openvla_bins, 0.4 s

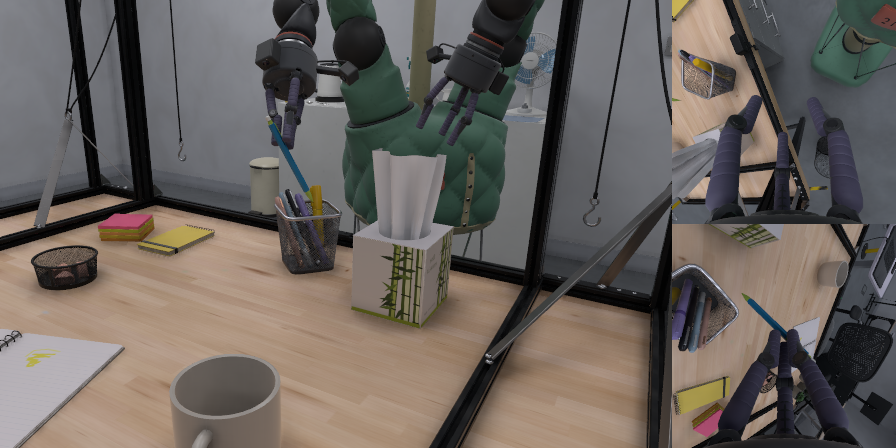R -76 -127 777, -4 92 -38, 43 -33 -84, 10. L 187 -169 956, -40 83 38, 41 -20 89, 59. Camera 348, 2 -95 -31

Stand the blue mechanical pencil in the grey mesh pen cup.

131 128 137 124 86 168 1 128 128 128 128 128 128 149
